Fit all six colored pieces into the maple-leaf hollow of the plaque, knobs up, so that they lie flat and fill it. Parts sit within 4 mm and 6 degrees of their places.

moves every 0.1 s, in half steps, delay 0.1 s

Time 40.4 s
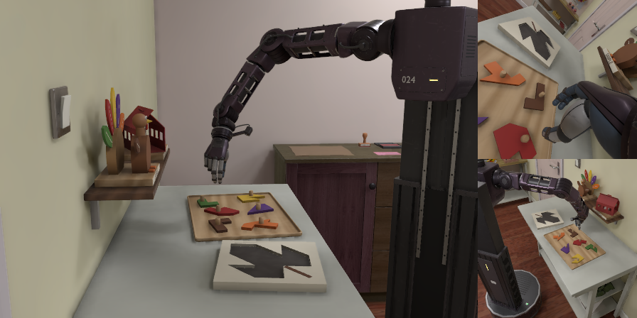C512 R488592613493599507481506402038t513515604i520565605m505567605r492534555l482533550e533494641

R501564532495482521500t499496500i501500500m500499500r500500501l500500501
R501558518498488512500
R501552510
R500532502500498502500
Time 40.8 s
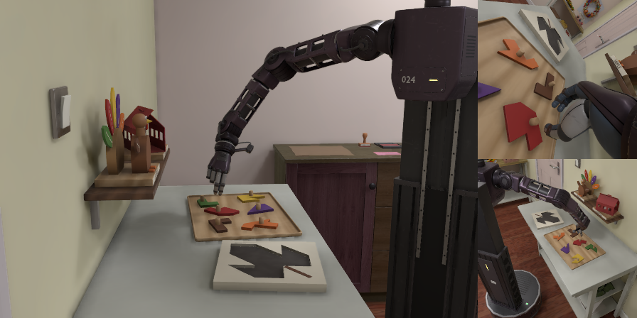C512 R487604619479598501493500400031t512518604i520561605m505562605r492533555l482533550e537508643

R502514500
hold
hold
hold
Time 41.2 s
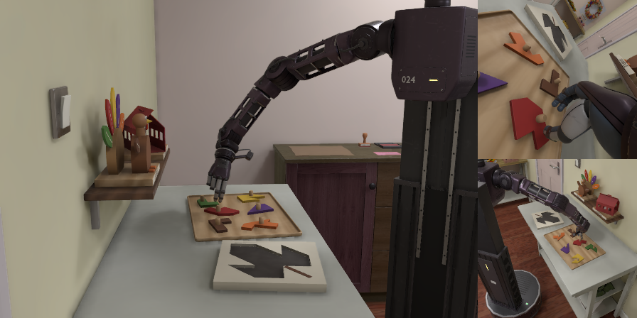C512 R487608620478598501494500400034t512516604i520562605m505562605r492533556l482533550e538514642

hold
R500508498t500504500i500496500m500496500
R500518498
R501526496i500496500m500496500
R502526498t500503500i500496500m500496500
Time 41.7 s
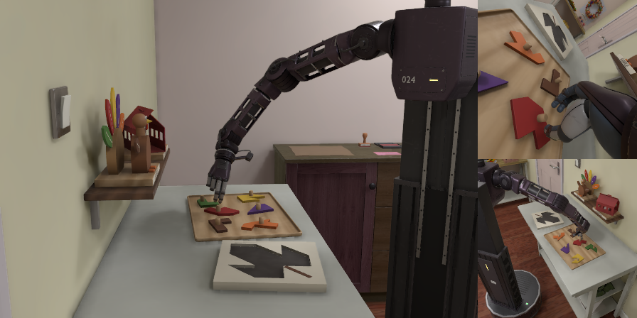C512 R487609620478598501494500400029t512518604i520559605m505560605r492533556l482533550e538516641

R502526498t500503500i500496500m500496500
R502522498i500496500m500496500
R502518498t500503500i500496500m500496500
R502512498t500503500i500496500m500496500
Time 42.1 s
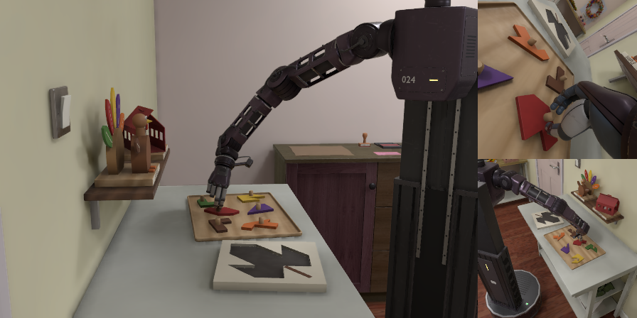C512 R487614619478598501494500400021t512521604i520555605m505555605r492533556l482533550e539522638

R502506498t500503500i500495500m500496500
Rt500503500i500495500m500496500
Rt500503500i500495500m500495500
Rt500504500i500495500m500495500
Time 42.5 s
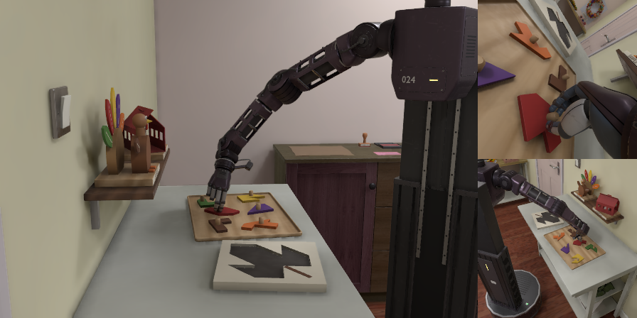C512 R487616619478598501494500400012t512525604i520549605m505550605r492533556l482533550e539524637

Rt500499500i499495500m501500500
Rt500502499i499499499m500500499r500500499l500500499
Ri499500499
R502488500r500501498
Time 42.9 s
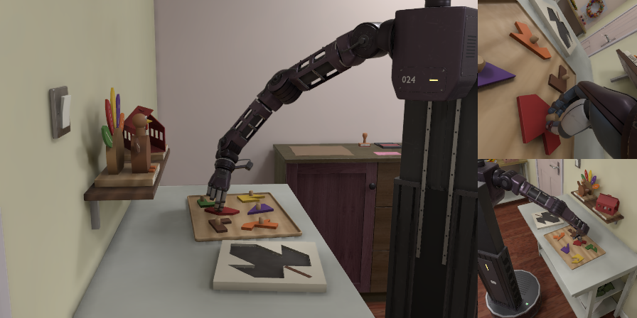C512 R487616619478598501494500400011t512524604i520546606m506548605r492533555l482533550e539524637

R502468500m500499500l500500499
R501444490500502500500
R498422474500508500500
R500422443500516500500
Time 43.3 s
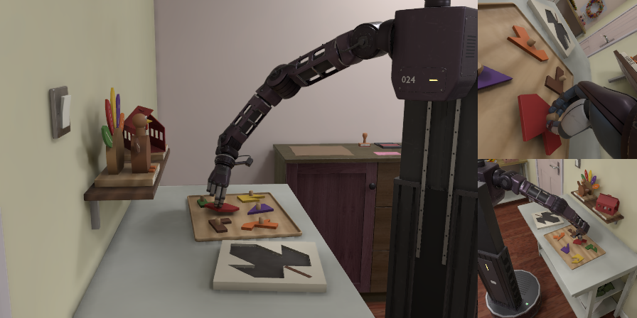C512 R487612619478598501493500400010t512525604i520547605m505548605r492534554l482533549e538518640

R501438409500526498500
R504462396499530496500
R503482409499526496500
R504492427500522498500
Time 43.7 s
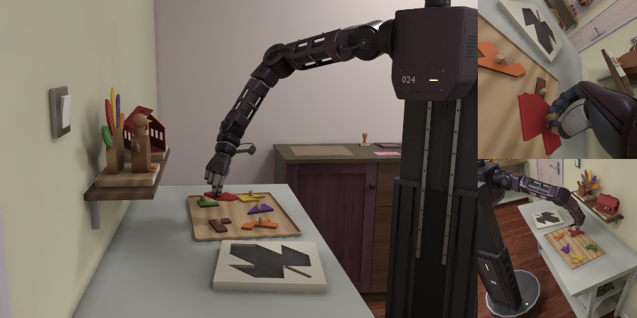C512 R486600606479598505479500402010t512525604i520547605m505548605r492534554l482533549e535504642

R505498435498518498500
R505500437498518498500
R506500441498516498500
R504498445498516500500
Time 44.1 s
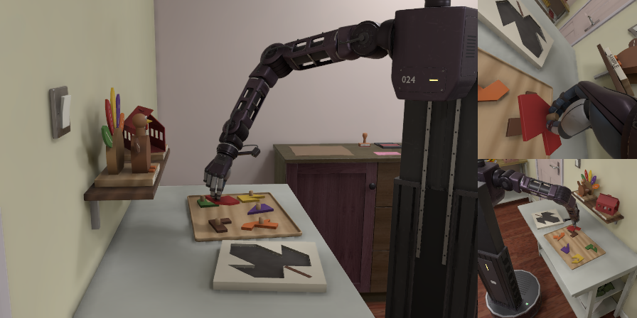C512 R487599593482598507466500406010t512525604i520547605m505548605r492534554l482533549e533504639

R505496449500514500500
R505498453500514500500
R505498453500514498500
R511500436500520498500
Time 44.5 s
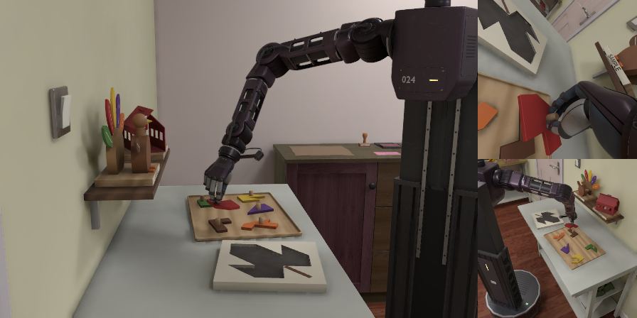C512 R488599583482598508457499410010t512525604i520547605m505548605r492534554l482533549e529504634

R517498403500528498500e474516445
R525498379500534498500e470524428
R530498369499538496500
R534500372497538496500
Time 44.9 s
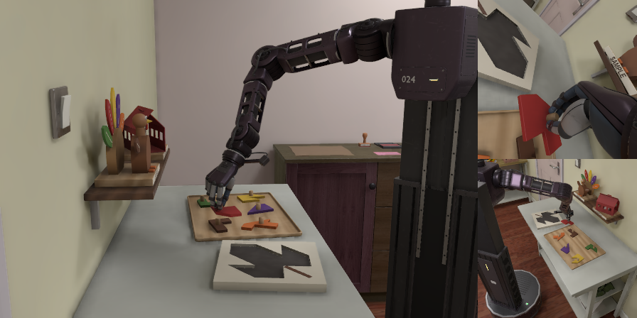C512 R490599568485598510443500418010t512525604i520547605m505548605r492534554l482533549e525506625

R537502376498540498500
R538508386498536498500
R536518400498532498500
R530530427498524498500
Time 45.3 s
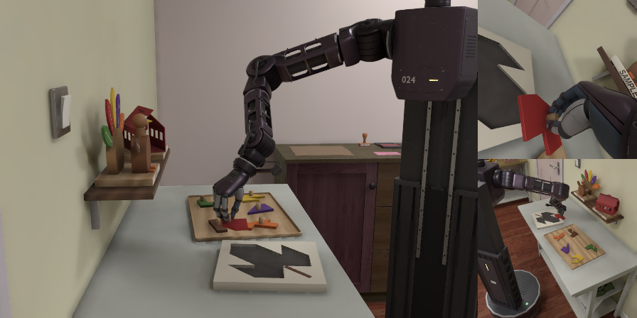C512 R496600545490599512424500434010t512525604i520547605m505548605r492534554l482533549e521514608

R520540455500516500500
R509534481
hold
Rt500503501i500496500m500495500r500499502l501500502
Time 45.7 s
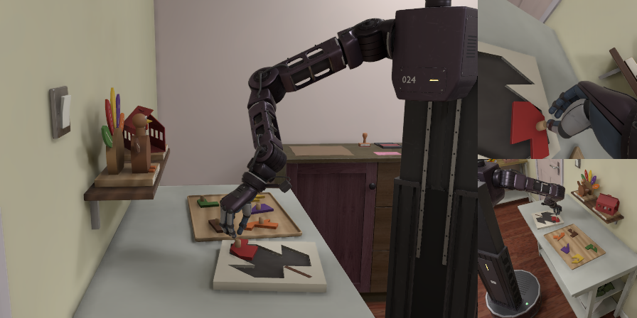C512 R501607534493599512417501444008t513526604i520546605m505548605r492534554l482533549e523522597

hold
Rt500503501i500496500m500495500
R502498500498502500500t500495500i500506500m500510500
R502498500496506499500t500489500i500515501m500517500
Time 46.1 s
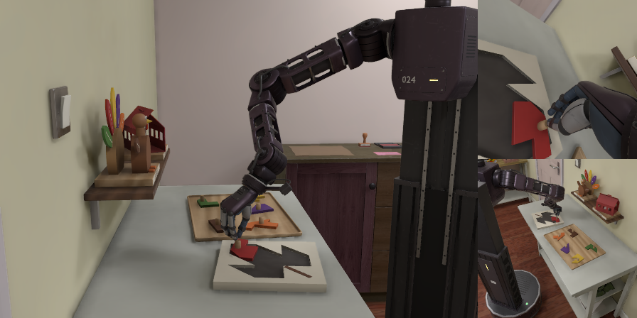C512 R500607534492599512417501444001t513529605i520543605m505543605r492533555l482533550e523523597

R502496502494512497500t500490500
R503496504491518495500i500511500m500508500e498496502
R503496506489524493500
R503498506485530492500
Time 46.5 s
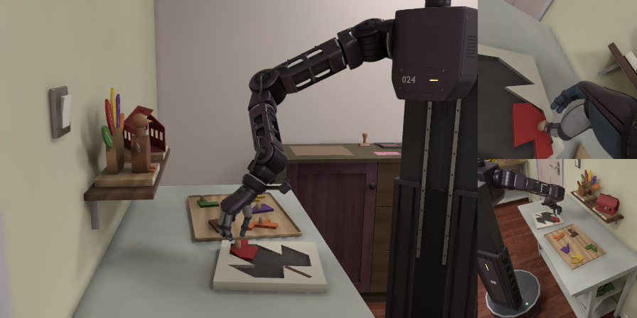C512 R501607534495599509414500449026t513519605i520557606m505559605r492533556l482533550e523523597

R503498506483534492500
R503498508481536493500
R503498508479538495500
R505500507479538495500
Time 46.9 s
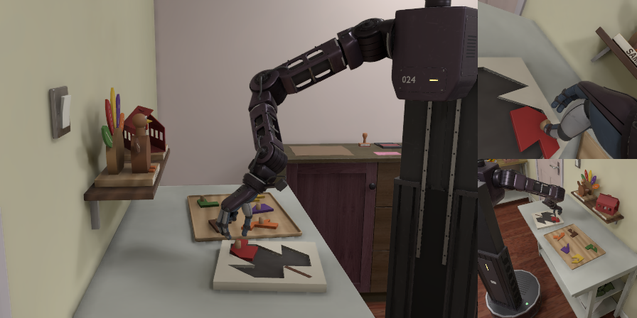C512 R501606535501600499405500468029t513518605i520560606m506560605r492533556l482533550e524523599

R505500505479536497500
R505498505479536497500
R505500507480534499500
R507500507482530501500
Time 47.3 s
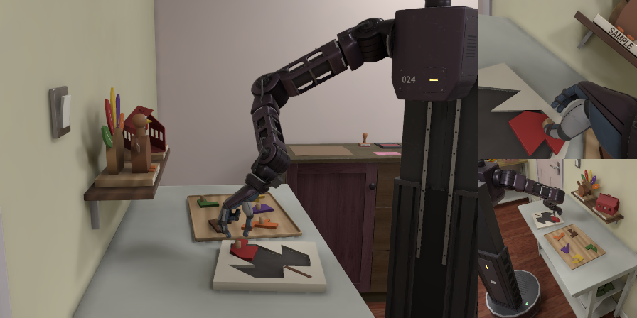C512 R501607536501599485400500492029t513518605i520560606m506560605r492533556l482533550e525526602

R507500505484526500500
R505500503488522500500e504506499
R504502501492516501500
R502502500496510501500
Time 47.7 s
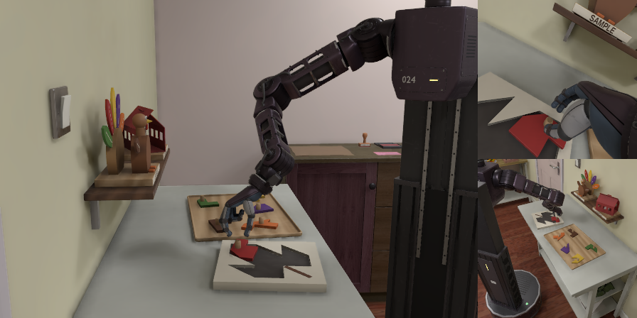C512 R502607537498597474400501510029t513518605i520560606m506560605r492533556l482533550e527528603

R504502499498504500500
hold
hold
R500500500t500503500i500498500m500499500
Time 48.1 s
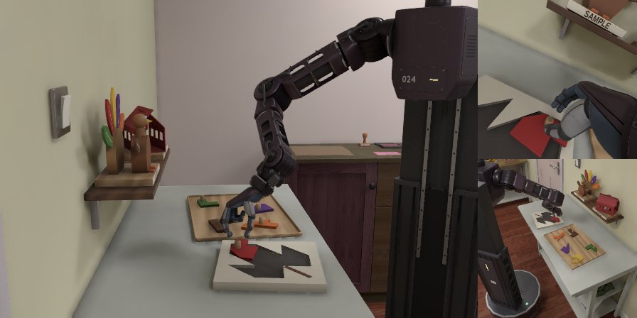C512 R502607537497596472401501514029t513518605i520560606m506560605r492533556l482533550e527529603

R500508500t500507500i500494500m500495500
R502518500i500494500
R504524499t500505500i500494500m500495500
R502524500t500505500i500493500m500495500
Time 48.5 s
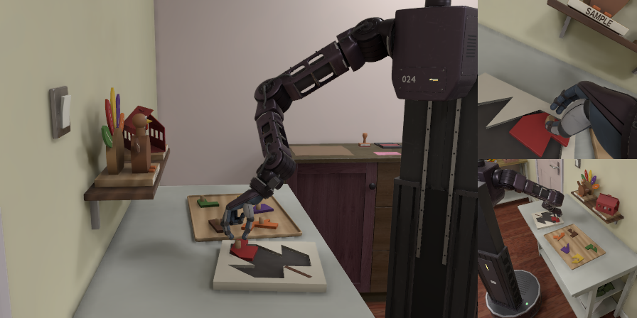C512 R502609537497596472401501514018t513524605i520554606m506555605r492533556l482533550e527529602

R502520500t500505500i500494500m500495500
R502516500t500505500i500493500m500495500
R502508500t500500499i500498499m500495500
Rt500503499i499496499m500499500l500500499
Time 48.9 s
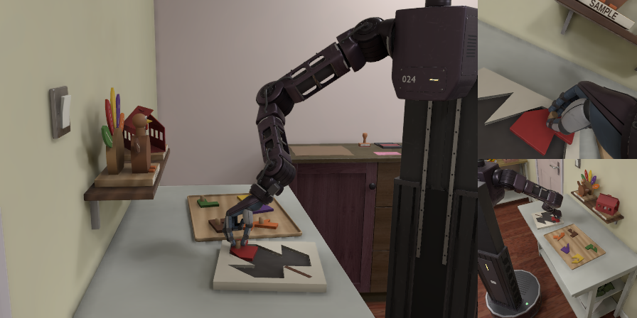C512 R502613537497596472401501514009t513528605i521549607m506550606r492533556l482533550e529532601

Ri499497499m500500499r500501499
Rr500501498l500500498
Ri499498499
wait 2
R502496500
R502492500
